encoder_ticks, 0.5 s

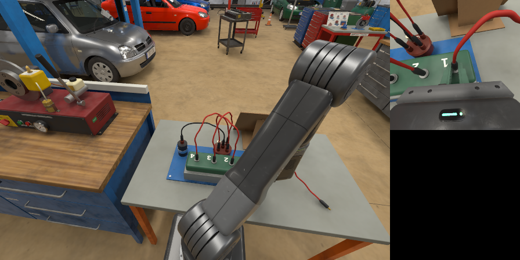R joints 44 46 117 126 34 -160, 444 -183 137, 71 -6 -70, -9 -100 0, 14. Torso joints 540. Base. Camera -86 11 801, 74 11 -67, 14 -99 0
2553,2567,3385,3477,2431,222,14,540,0,0,2048

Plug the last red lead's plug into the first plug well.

2556,2567,3387,3479,2437,218,25,541,0,0,2048
